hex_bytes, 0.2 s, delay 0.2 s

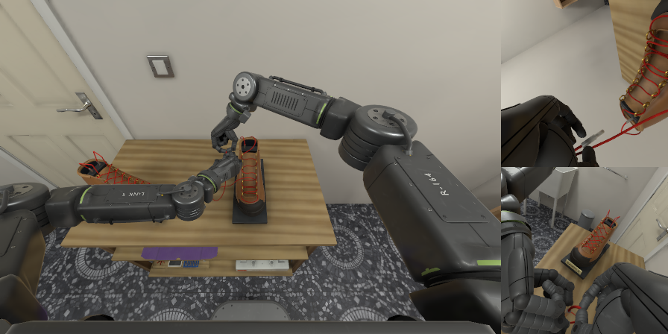R -73 408 397, 13 95 -27, -98 17 12, 0, tips 15 32 91, 16 43 92, 5 37 55, -8 35 48, -18 34 44. L -74 427 391, -18 25 95, -98 0 -18, 6, tips 15 -26 90, 15 -53 92, 5 -37 62, -8 -34 56, -18 -32 50. Base. Head 0 50. Camera 719, 0 77 64, 100 0 0

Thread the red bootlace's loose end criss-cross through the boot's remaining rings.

800800800800800800FFF800800800800800800800800800800800800800800800800800800800800800FFE80080080080081B802800800800800800800800800800800800800800800
